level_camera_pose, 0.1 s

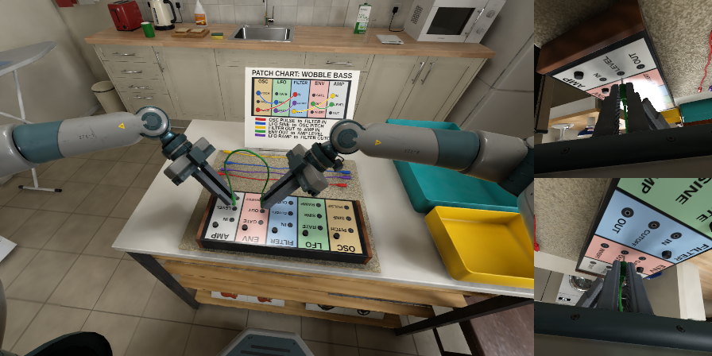R -1 464 338, -68 71 -18, 25 0 -97, 10. L -103 462 349, 64 71 -31, 43 0 90, 11. Base. Head 6 47. Camera 564, 0 74 68, 100 0 0
R500616335432571482525500403010 L474615337564571469543500590011 B500500500 E500500

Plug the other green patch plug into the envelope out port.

R500616335432571482525500403000 L474615337564571469543500590000
